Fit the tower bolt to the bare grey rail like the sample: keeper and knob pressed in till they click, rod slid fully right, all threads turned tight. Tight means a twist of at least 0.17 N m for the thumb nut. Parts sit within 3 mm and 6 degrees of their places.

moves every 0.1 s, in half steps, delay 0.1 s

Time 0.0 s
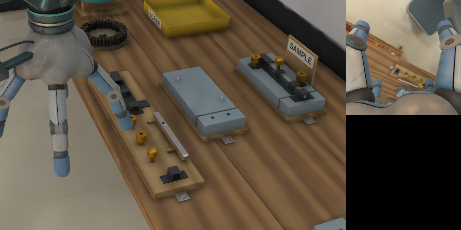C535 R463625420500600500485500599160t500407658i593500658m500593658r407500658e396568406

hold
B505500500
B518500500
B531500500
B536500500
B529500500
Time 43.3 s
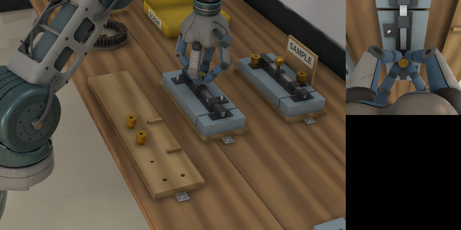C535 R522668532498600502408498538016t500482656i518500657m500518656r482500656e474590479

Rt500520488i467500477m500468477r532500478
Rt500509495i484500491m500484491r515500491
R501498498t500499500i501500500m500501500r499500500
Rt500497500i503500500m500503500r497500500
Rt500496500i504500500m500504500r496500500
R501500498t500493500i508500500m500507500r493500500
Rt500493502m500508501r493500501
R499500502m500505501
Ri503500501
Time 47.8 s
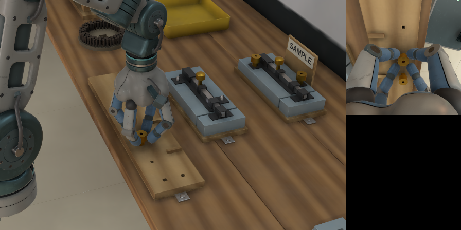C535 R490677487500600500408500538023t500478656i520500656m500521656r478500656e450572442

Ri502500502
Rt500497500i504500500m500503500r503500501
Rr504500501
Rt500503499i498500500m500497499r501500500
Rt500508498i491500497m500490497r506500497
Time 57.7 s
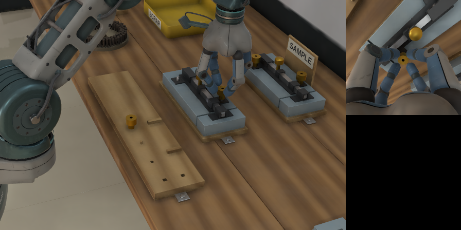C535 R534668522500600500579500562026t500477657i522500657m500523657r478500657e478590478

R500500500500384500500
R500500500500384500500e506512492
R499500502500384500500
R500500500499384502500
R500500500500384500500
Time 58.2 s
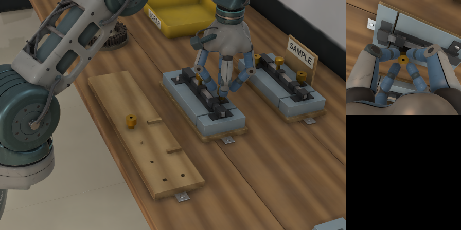C535 R534668522500600500483500598026t500477657i522500657m500523657r478500657e479593477

R500500500500384500500
R499500497500384500500
R500500500500384500500
R500500500500384500500
R500502500500384500500
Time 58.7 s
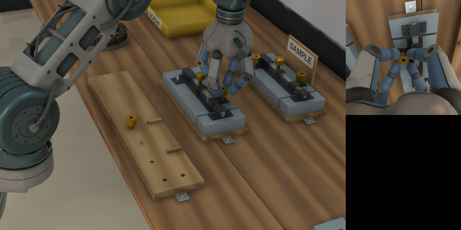C535 R534668522500600500405500531026t500477657i522500657m500523657r478500657e480594476

R500504500500390500500
R500506500500418500500e501512496
R500506500500452500500
R501504498500478500500
R499500502
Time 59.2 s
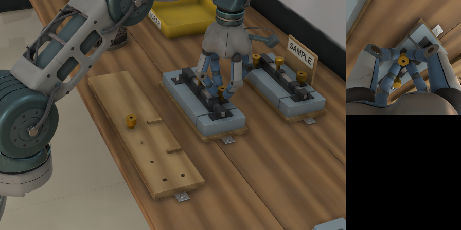C535 R534670522500600499409500459026t500477657i522500657m500523657r478500657e480596476

hold
hold
R501500498500504500500t500504500i496500500m500495500r504500500
R500500500500512500500
R500500500500548500500t500504500i496500500r504500500
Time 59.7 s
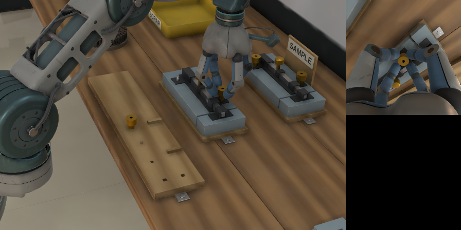C535 R534670522500600499408500460023t500479657i521500657m500521657r479500657e480596476

R500500500501588498500t500499500i499500500m500499500r501500500
R500500500501606498500t500503498i494500497m500494497r506500497
R500500500500610500500t500506496i489500494m500489494r511500494
R500500500500612500500t500509496i486500493m500486493r514500493
R500498500500610500500i488500494
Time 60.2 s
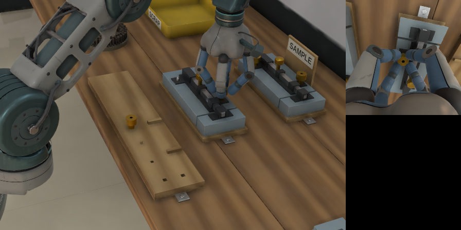C535 R534670522500600500409500541018t500481656i519500657m500518657r481500657e479594476

R500498500500610500500t500507497i488500494r512500494
R500498500500610500500e502500501
R500498500500610500500
R500498500500610500500
R500498500500610500500
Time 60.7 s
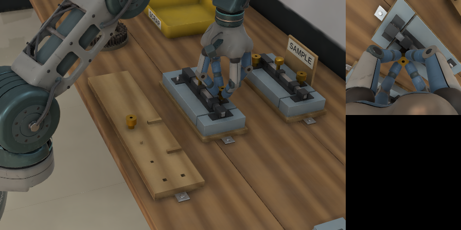C535 R534670522500600500487500599018t500481656i519500657m500518657r481500657e479592477

R500498500500610500500
R500498500500610500500
R500498500500612500500
R500498500500612500500
R500498500500610500500
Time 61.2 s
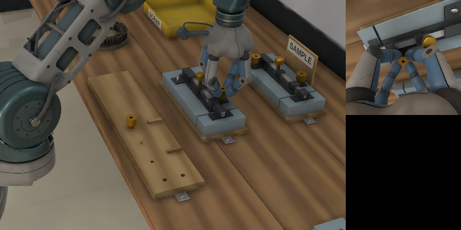C535 R534670522500600500579500562018t500481656i518500657m500518657r481500657e479590479

R500498500501610498500
R500498500501610498500e497496501
R500496500500610500500
R500496500500610500500
R500498500500610500500
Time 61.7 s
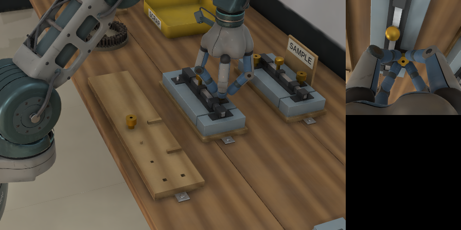C535 R534670522500600500594500466018t500481656i518500657m500518657r481500657e478589480

R500498500500610500500
R500496500500610500500
R500496500499610497500
R500498500499610497500
R500496500500610500500
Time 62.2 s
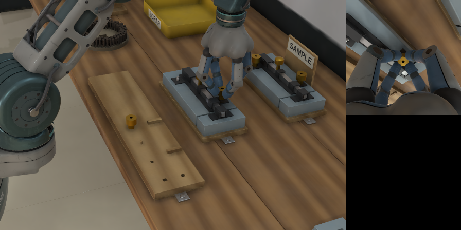C535 R534670522500600500520499402018t500481656i518500657m500518657r481500657e476587482

R500496500500610500500e499498502
R500496500500604500500
R500496500501566498500
hold
hold
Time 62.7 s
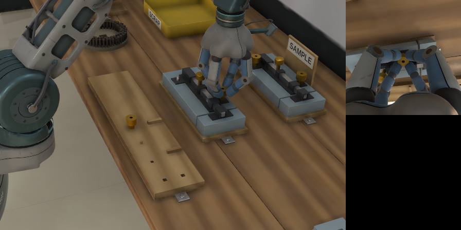C535 R534670522500600500443500418018t500481656i518500657m500518657r481500657e476587483

hold
R500496500500500500500t500503499i494500497m500493497r506500497
Rt500499500i499500500m500499500r499500500
Rt500498500i502500500m500502500r498500500
hold
hold
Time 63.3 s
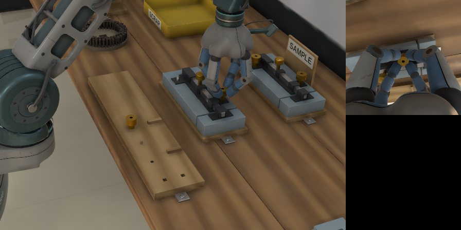C535 R534669522500600500443500418022t500480656i520500657m500520658r479500657e476587483

Rt500501500
R500498500500474500500
R500494500500428500500
R498492499500396500500
R498496499500384500500
